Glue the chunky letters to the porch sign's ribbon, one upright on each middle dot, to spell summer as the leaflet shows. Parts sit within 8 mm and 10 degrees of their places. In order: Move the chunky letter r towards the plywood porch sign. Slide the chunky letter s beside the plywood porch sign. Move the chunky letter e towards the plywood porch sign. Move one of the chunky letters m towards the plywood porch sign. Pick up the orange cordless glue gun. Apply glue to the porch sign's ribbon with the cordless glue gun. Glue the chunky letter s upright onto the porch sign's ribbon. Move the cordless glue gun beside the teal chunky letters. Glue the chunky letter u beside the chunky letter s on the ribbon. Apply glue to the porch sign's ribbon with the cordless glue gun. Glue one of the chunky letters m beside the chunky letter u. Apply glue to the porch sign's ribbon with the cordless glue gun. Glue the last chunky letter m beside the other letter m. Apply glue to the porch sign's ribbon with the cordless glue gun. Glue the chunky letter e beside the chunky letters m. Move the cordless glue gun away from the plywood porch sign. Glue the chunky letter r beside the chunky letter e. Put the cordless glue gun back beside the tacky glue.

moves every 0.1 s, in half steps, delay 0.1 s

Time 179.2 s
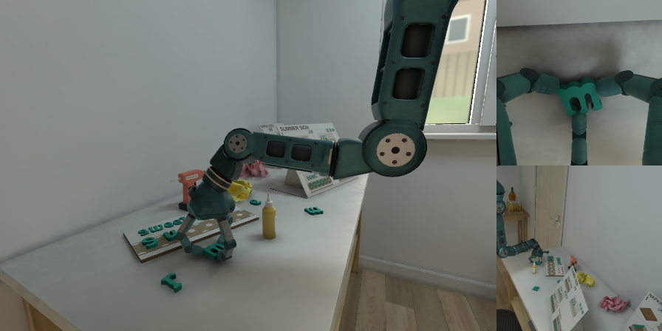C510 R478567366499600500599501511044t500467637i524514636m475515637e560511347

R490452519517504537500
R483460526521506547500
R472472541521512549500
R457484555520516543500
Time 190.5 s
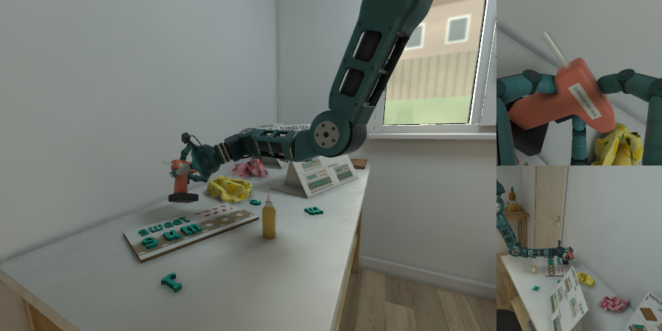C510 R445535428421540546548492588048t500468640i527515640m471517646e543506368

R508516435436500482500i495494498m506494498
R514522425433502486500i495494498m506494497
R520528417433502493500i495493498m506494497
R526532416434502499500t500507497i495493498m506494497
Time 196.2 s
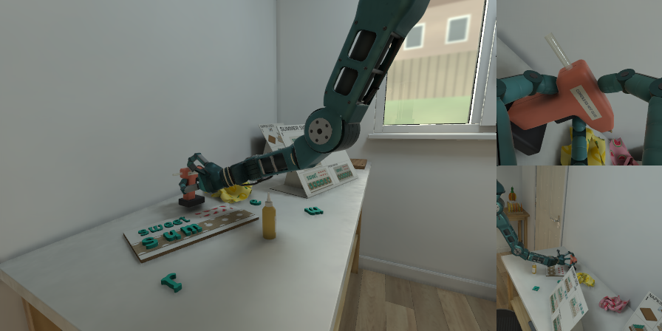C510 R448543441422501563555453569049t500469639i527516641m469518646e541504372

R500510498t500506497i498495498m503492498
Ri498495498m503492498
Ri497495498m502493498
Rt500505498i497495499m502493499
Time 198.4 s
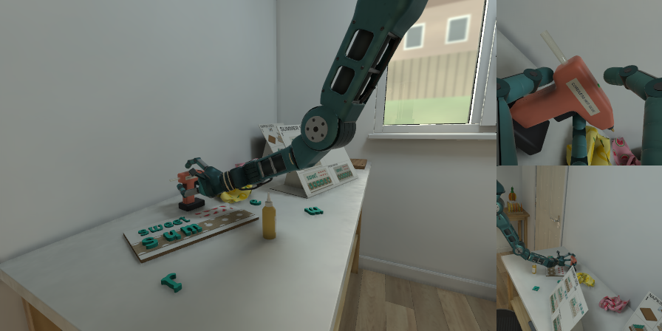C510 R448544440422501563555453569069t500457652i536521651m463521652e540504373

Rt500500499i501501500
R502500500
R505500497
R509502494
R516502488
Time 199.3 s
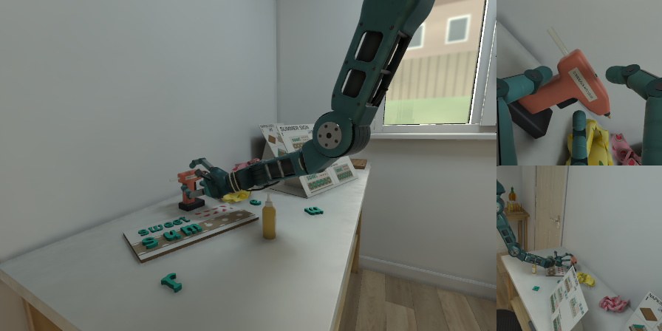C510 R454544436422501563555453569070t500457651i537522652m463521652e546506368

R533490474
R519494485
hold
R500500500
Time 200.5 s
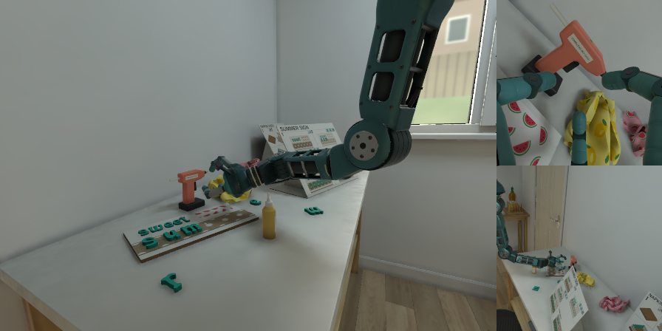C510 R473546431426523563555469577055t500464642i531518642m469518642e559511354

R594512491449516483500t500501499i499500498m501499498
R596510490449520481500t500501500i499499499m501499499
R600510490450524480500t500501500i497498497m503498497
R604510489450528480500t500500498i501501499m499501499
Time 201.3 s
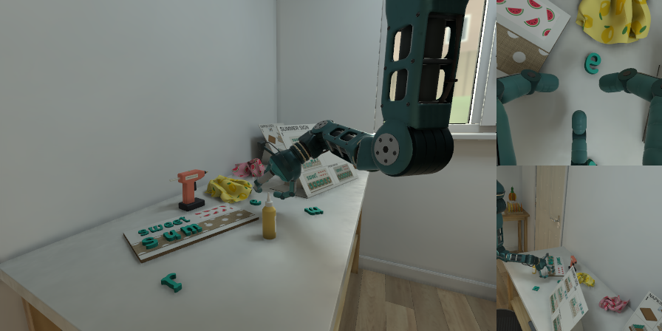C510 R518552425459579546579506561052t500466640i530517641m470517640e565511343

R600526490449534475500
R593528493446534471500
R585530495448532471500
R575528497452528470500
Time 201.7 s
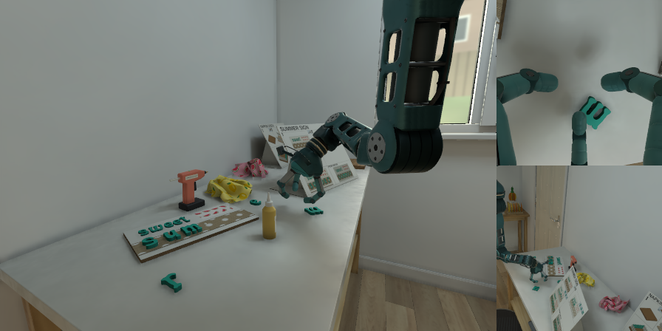C510 R538559422484597520592508538053t500465640i531518641m470518641e564511351

R559522497461524474500
R543516499473518480500
R524508499485510487500
hold
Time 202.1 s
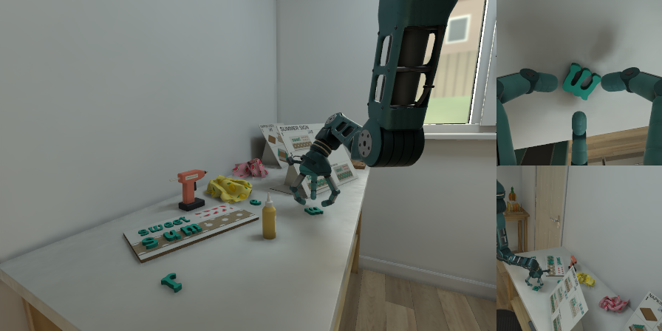C510 R548562420499600501597501524053t500465640i531518641m470518641e564511358

hold
hold
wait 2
R498502500
hold
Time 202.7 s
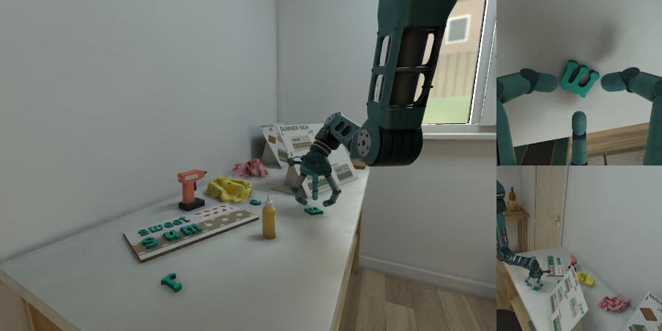C510 R549562420500600500597500524053t500465640i531518641m470518641e564510359

hold
hold
R501512504500498500500
R501524506
R501528504
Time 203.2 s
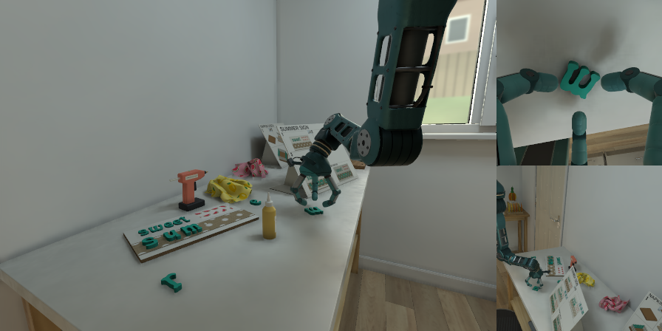C510 R548563421500600500597500524053t500465640i531518641m470518641e564510359

R500526502
R500522500
R500518500
R500510500
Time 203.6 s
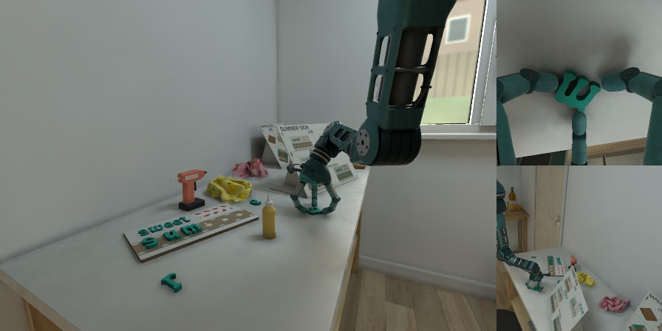C510 R549569421500600500597500525053t500465640i531518641m470518641e564510360

hold
hold
R500508500500500500500t500506496i495497496m505497496
R500510500t500511496i490494496m510494496
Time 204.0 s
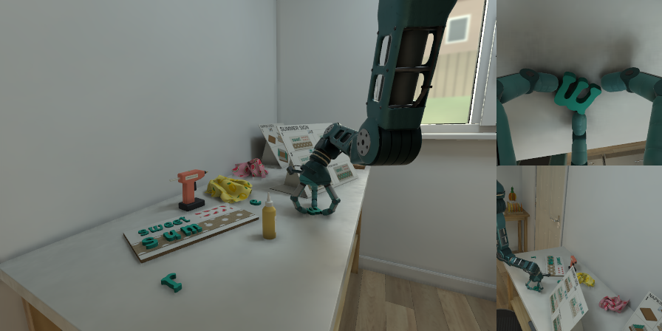C510 R549570421500600500597500525053t500466640i530518640m470517640e564510360

Rt500508498i493496498m507496498
R500504498t500498501i499499500m501500500
Rt500498500i496498499m504498499
Rt500500499
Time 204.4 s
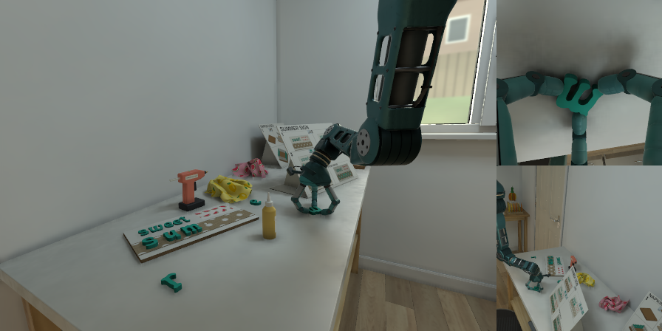C510 R549570421500600500597500525045t500470638i527516638m473516638e564510360

hold
Rt500501500
hold
hold
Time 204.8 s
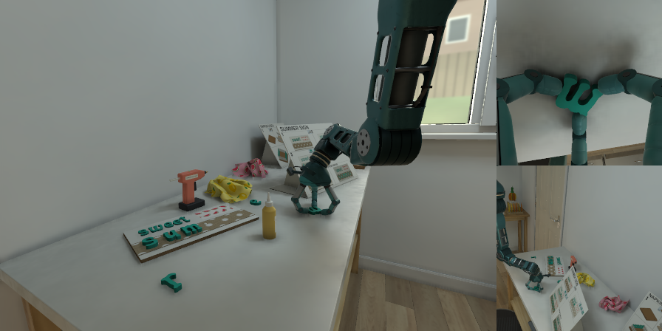C510 R549570421500600500597500525045t500470637i527516638m473516637e564510360

R500492498i495497499m505497499
R498478498500498502500
R487466499507488505500i495497498
R475462497516474509500
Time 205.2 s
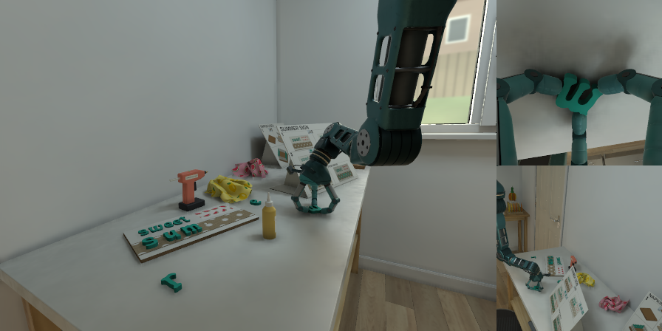C510 R548567421499600501597500526045t500470638i527516638m473516638e564510359

R460464495525460513500
R450468495532450513500
R443474492538444512500m505497498
R438476496541440511500
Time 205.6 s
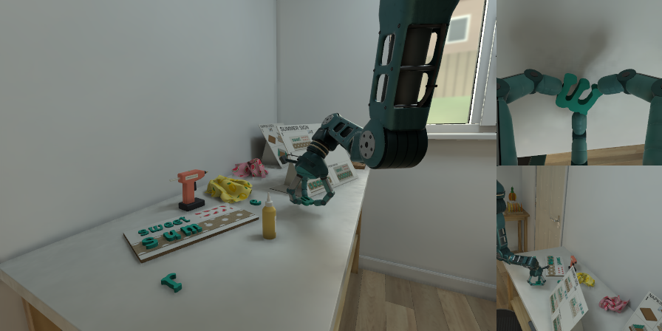C510 R541561421490598516587501550045t500470638i527516638m473516638e564511355

R435478494545438508500
R433480495544440504500
R429482496545438498500
R427484496544438494500
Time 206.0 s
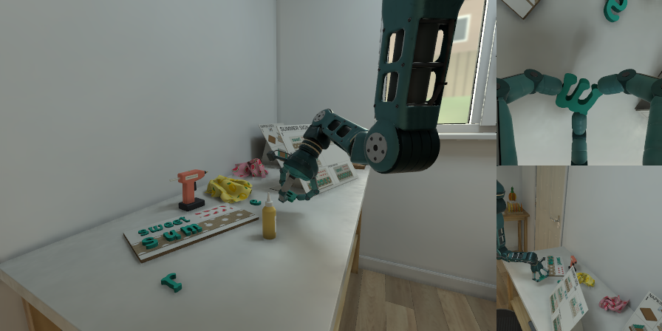C510 R525555420471587540553480582045t500470638i527516638m473516638e564511348

R425486496542438488500
R423486497541438482500
R421488497540436477500
R423490495537436473500
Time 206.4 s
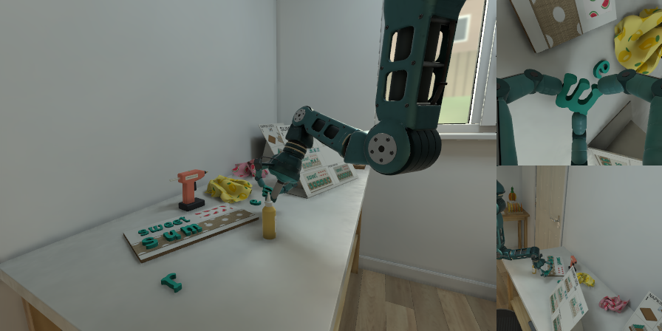C510 R508552420459577549509450586045t500470638i527516638m473516638e562511350

R426496490535438472500
R427498488532438470500
R431502487531438466500
R435506484528438463500
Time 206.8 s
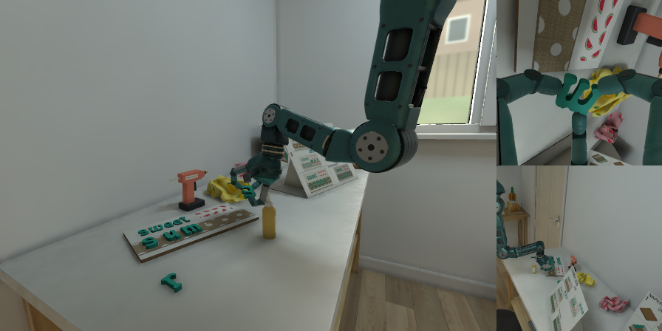C510 R492551418453574548461434564045t500470638i527516638m473516638e555511355

R438510481524438460500
R442514480521438458500
R448518479517438455500
R454520478512436454500
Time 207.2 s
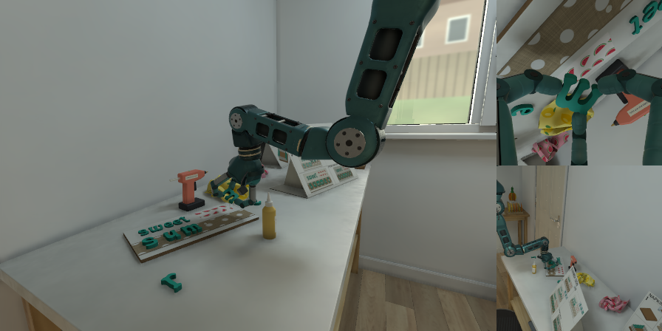C510 R480554414455580540421444525045t500470638i527516638m473516638e544508359

R459518474506436454500
R465518471500438455500
R470518468494440454500
R476516466487440454500
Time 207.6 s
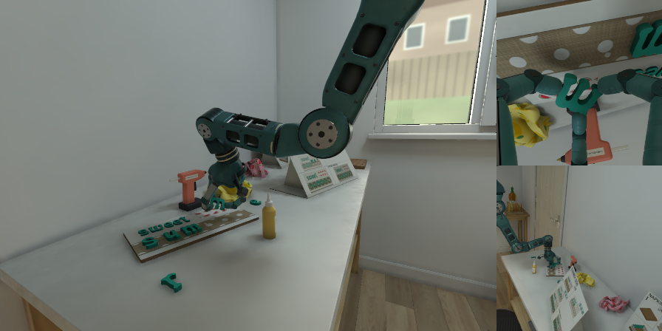C510 R472558408469592525405473482045t500470638i527516638m473516638e530503362

R482514465484444456500
R486512466481448461500
R491508471483458469500
R493504479487470478500
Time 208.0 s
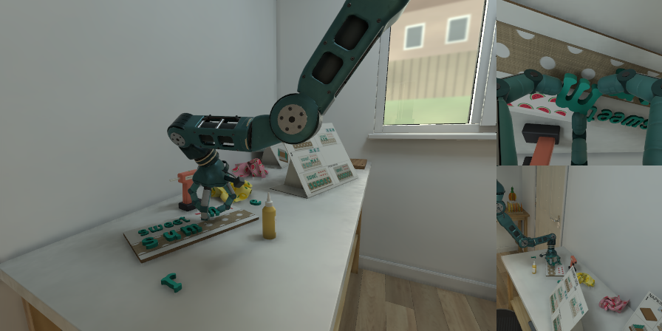C510 R469561401490599507413495451045t500470638i527516638m473516638e521497363

R497502488491484490500
hold
R500500500500500500500
hold
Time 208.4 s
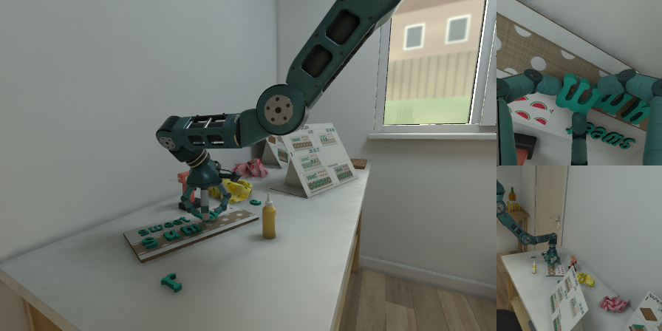C510 R469562398500600500421500439045t500470638i527516638m473516638e516494364

Rm505497497
R500502500
R502510502
R504520501m505497498
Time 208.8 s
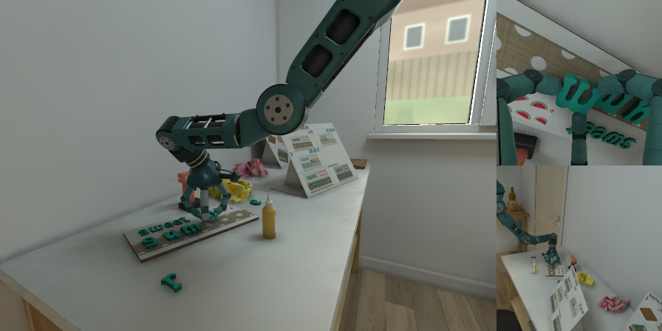C510 R469562398500600500421500439045t500470638i527516638m473516638e516494364

R502524502
R500520500
R498514500
R500510500
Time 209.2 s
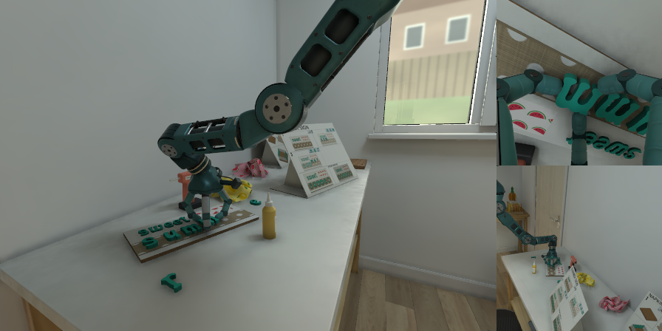C510 R469567398500600500420500439045t500470638i527516638m473516638e515493365

R500506500
hold
hold
R500498500t500501499i496498498m504498498
R500494500t500501500i499499500m501499500
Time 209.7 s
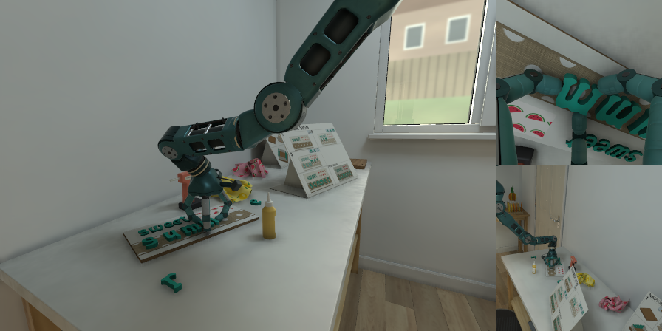C510 R469568398500600500420500439045t500470638i527516638m473516638e515493365

R500490500t500499500i500500501m500500501
R500484500t500498500i501501502m499501502
R502480500t500497500i502501503m498501503
R502476500t500497500i502501504m498501504
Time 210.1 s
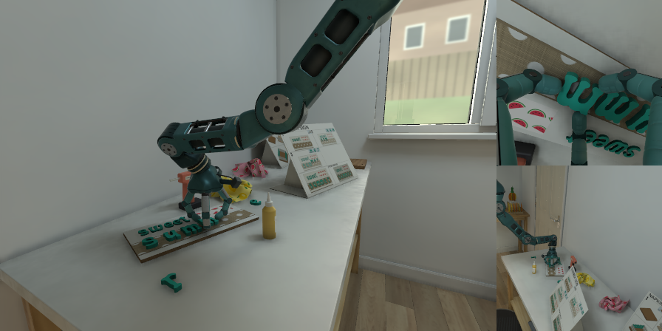C510 R469565398500600500420500439049t500469638i529517640m471517640e516494364

R500472500t500496504i504503508m496503508
R498470502500500502500t500492511i509505511m491505511
R492470512505504511500t500487514i510506508m490506508
R487472525512512524500i506503504m494503504
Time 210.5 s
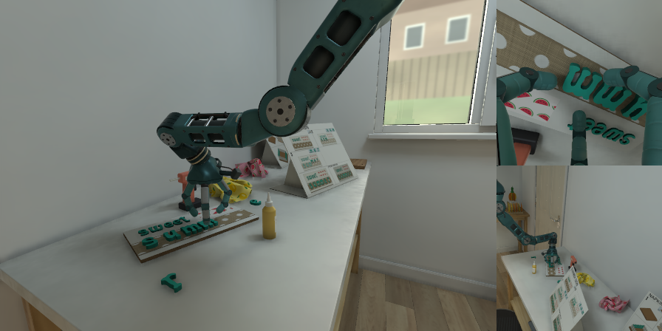C510 R468559399497600502420498440069t500459648i538522651m462522651e518495364

R484478537515522538500
R483484543517532549500
R485486542515540556500
R490484537509546559500
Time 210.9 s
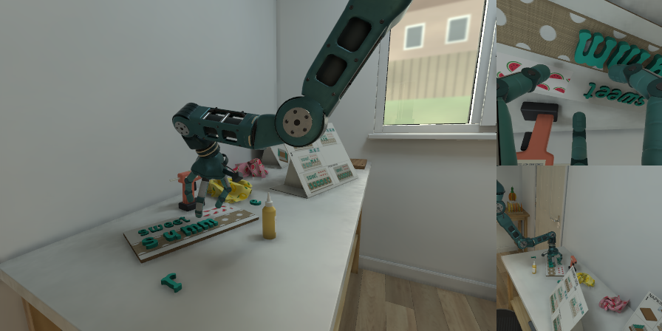C510 R465555407471595515413480454076t500453653i540523652m460523652e525500363

R495480532501550559500
R496480528493550559500
R496484530485550559500
R497490531478550558500
